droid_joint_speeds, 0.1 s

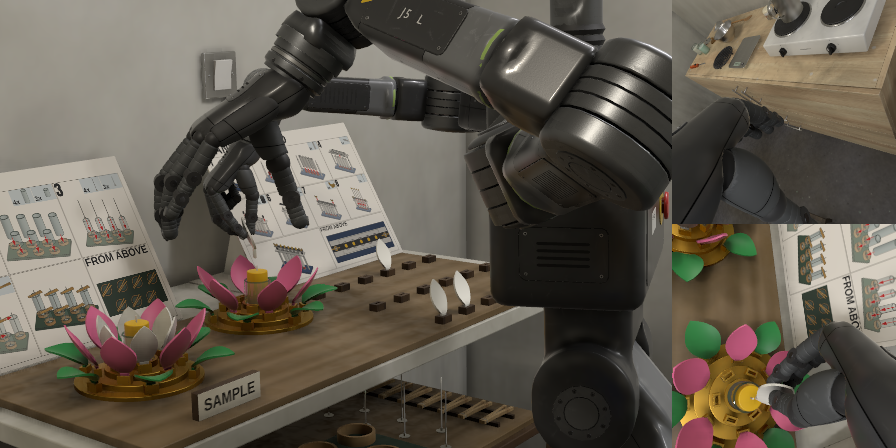R joints 93 45 -85 79 90 -75 0, 552 -250 162, -23 -14 -96, 80 54 -27, 0, tips 15 39 124, 24 52 126, 6 52 125, -10 42 56, -22 42 51. L joints 67 119 -29 137 96 -86 57, 243 424 316, 0 0 -100, -87 -50 0, 96, tips 15 12 123, 21 -106 124, 4 -106 125, -13 -107 122, -28 -104 102. Torso joints 319. Base. Camera -193 1332 504, 34 -92 -19, -94 -34 -3

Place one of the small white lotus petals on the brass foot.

[-0.06, -0.25, -0.11, -0.29, 0.08, 0.18, -0.27, 1.00, 0.000, 0.000, 0.000, 0.000, 0.000, 0.000, 0.000, 0.000, 0.000, 0.000, 0.000, 0.000, 0.000, 0.000, 0.000, -0.01, -0.01, 0.06, -0.03, 0.03, -0.03, -0.01, 0.00, 0.000, 0.000, 0.000, 0.000, 0.000, 0.000, 0.000, 0.000, 0.000, 0.000, 0.000, 0.000, 0.000, 0.000, 0.000, -0.013, 0.000, 0.000, 0.00]
